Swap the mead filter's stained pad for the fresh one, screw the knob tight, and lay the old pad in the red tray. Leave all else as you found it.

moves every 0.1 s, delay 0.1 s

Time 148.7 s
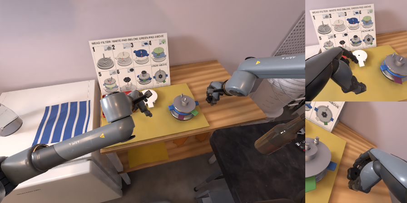C550 R577640367500600500510500599039t517519623i526575625m506574624r486543556e609530288 L498620344550586511535492407042t517494624i527414625m506456575r487460566e404599270 E495550

R507532501t503529492i499485497m500487496 L536508521e532503525
R502525499t503530492i499484497m500486496 L535509520e531500524
R499516499 L531511519
R499508500t502523495i499488498m500490497r500501500 L528513517
Rt502519496i499490498m500492498 L525514515
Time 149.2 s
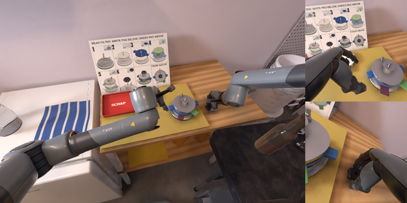C550 R578650367500600500512500599039t517519623i526575625m506574624r486543556e607537292 L515626355550586511535491407042t517494624i527414625m506456575r487460566e420600281 E495550

R500500499t502518496 L522515513
Rt502518497m500493498 L517512510
Rt502517497i499491499 L511508506
Rt502518497 L505504502
hold
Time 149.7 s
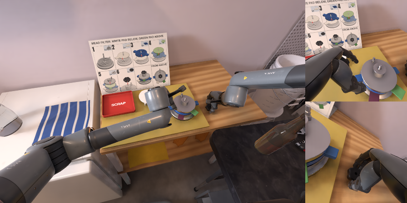C550 R578650367500600500512500599040t517518624i526575625m506574624r486543556e607537292 L522631359550586511535492407042t517494624i527414625m506456575r487460566e428601284 E495550

Rt502519496i499490498m500492497 L499500500
hold
hold
hold
Rt501510498i500495499m500496499
R500500500500499500500t500499500i500500501m500499500e498498502
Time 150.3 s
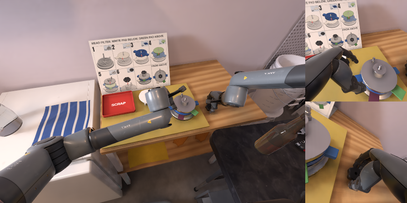C550 R578650367500600500512500599040t517518623i526575625m506574624r486543556e607537292 L522631359550586511535492407042t517494624i527414625m506456575r487460566e428601284 E495550

Ri500501500m500501500e498498502
R500500500500499500500t500499500i500501500m500502500
Rt500499500i500502500m500502500
R499499500500499500500t500498500i500503500m500503500
R499494500t500491500i501508500m500508500r500498504
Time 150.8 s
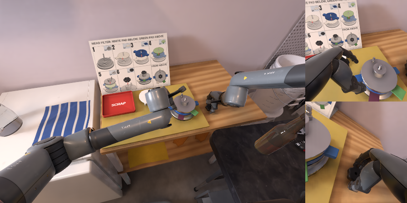C550 R578650367500600500510500599045t517515624i526578625m506577624r486543556e606536293 L522631359550586511535492407042t517494624i527414625m506456575r487460566e428601284 E495550

R500488500t500490500i501509499m500510500r500499505
R500480500t500493500r500499505
R499474500i500503500r500499505
R495468500r500499505e509490485
R489466500r500499504
